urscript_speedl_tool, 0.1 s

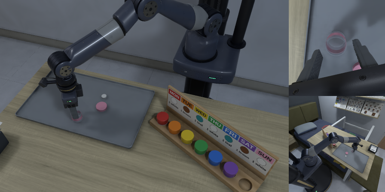R -276 808 675, 0 100 -1, -22 1 98, 58. Base. Camera 871, -1 74 68, 100 1 0

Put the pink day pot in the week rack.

speedl(in_tool([0.002, -0.004, 0.063, 0.00, 0.00, 0.00]), a=5)
rq_move(120)
set_base([0.000, 0.000, 0.00])
